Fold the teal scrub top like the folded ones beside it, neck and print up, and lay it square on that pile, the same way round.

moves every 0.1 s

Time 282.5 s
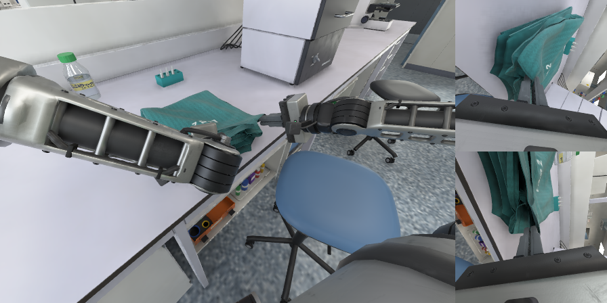C545 R524575359434545560465411528002e617532285 L485576333481557580484418555005e433510280 E476545

R505506498 L500497493505494502500
R504506498 L500498494505495501500
R504505498 L500498495504496501500
R503503499 L500499496503497501500
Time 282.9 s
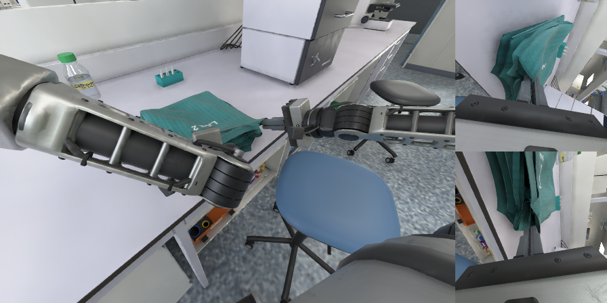C545 R526577358434545560465411528002e618532283 L485575331474551582482414548005e437510281 E476545

L500499497502498501500
hold
hold
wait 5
R502500498
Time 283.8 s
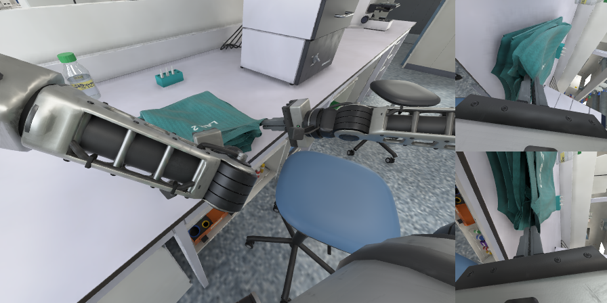C545 R527578358434545560465411528002e618532283 L485575330473550582482413546005e438510281 E476545

R505500496
R506500495
R507500494499500500500
R508501494e503503488
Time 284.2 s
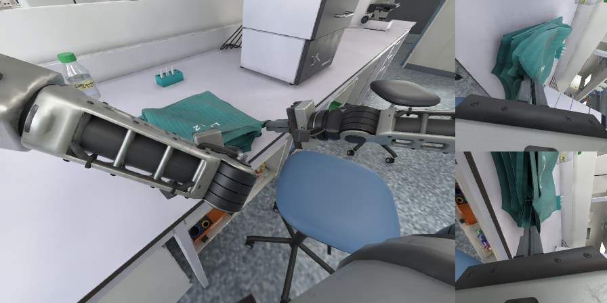C545 R529578355434546560465411529002e619532280 L485575330473550582482413546005e438510281 E476545

R508501494500500499500
R507500494500501499500
R507501493499501499510
R506500494499500499507
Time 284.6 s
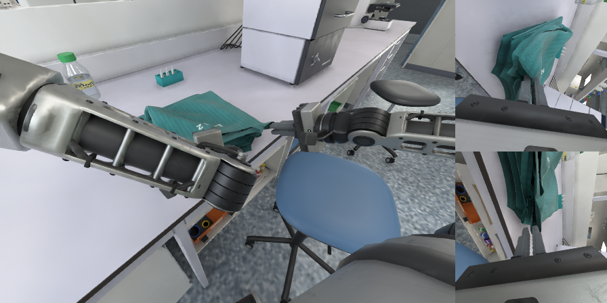C545 R532578353435547560464412530007e621532275 L485575330473550582482413546005e438510281 E476545

R505500495499500499519
R504502495
R503503496500500499531
R503504497499500499500
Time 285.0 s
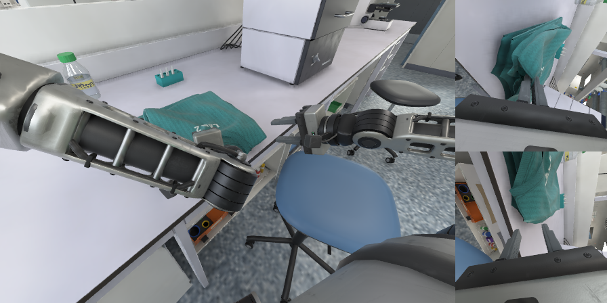C545 R534579351436548560462413531044e621532273 L485575330473550582482413546005e438510281 E476545

R502504497499500499515
hold
R500501500499500500513
R499501501
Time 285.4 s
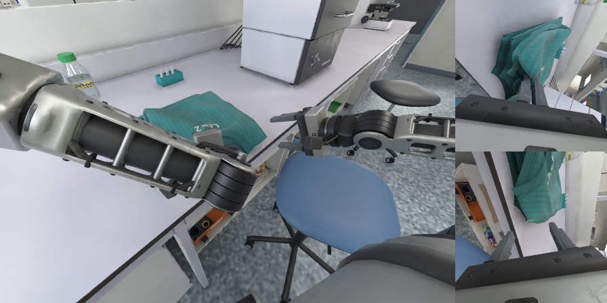C545 R534579350436550559462413532072e621532272 L485575330473550582482413546005e438510281 E476545

R498502501500500500510
R497501502
R496500502500500500506
R496501502
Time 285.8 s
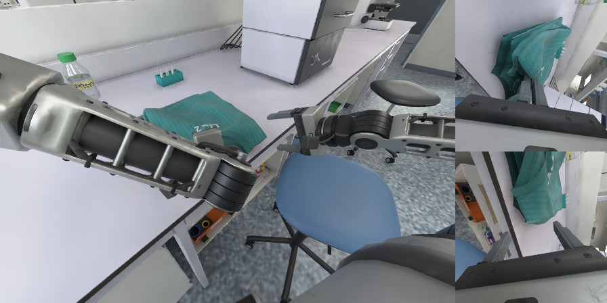C545 R533580351436550559462413532087e621532274 L485575330473550582482413546005e438510281 E476545

R497501501
R499500501
hold
hold
hold
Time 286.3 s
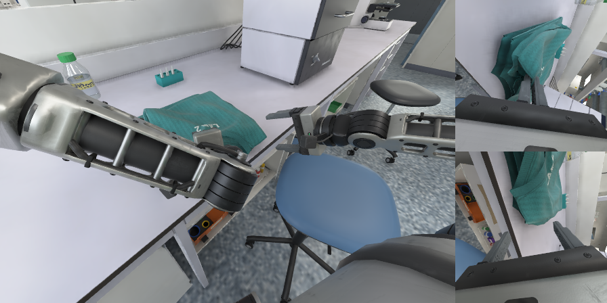C545 R532580351436550559462413532087e621532275 L485575330473550582482413546005e438510281 E476545

R497501500500500500497
R495502500500501500494 L500500501
R493503500
R493504501500501500495 L500500501500499500510
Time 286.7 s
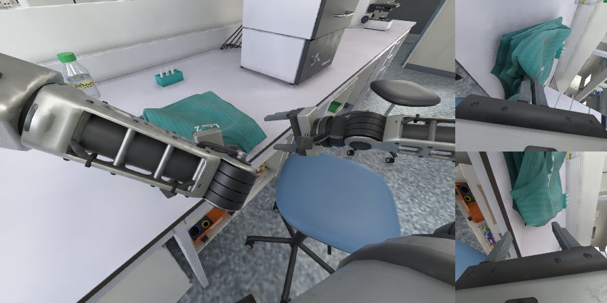C545 R530581351437550560462413532081e620533277 L485575330473550582482413546005e438510281 E476545

R492505501 L500499501500499500504
R492505501500501499495
R491504502500502499500 L500499500501500500504
R491503502501502500495 L500499500501500500507
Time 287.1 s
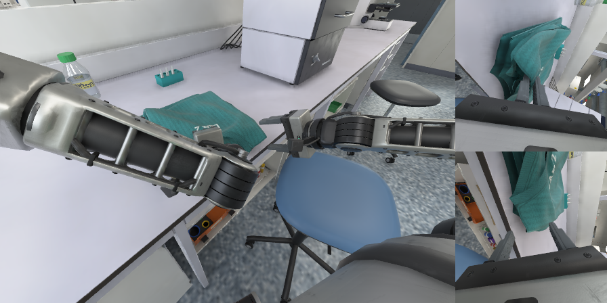C545 R527583352438550561462414533071e618533281 L485575331472549582481413546012e438510281 E476545

R491502503500502500500 L500499500
R492501503500502500500 L500499499
R492500504500502500500 L501499498501500500500
R491499504500502500495 L502499496
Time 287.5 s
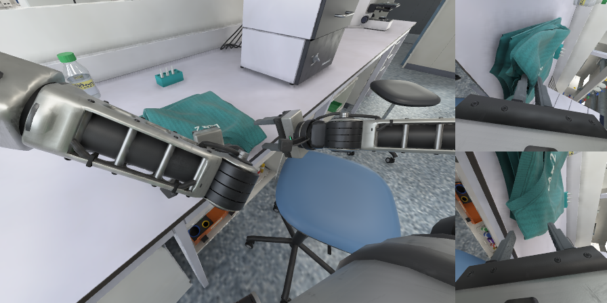C545 R523583353440550563463413534066e616533287 L485574330472549583482413545016e439510281 E476545

R492499505500503500500 L503499495501500500500
R494499504500503500496 L503498494501500500500
R496499502 L503498495501500501500
R498499501500501500496 L502499495501500501500
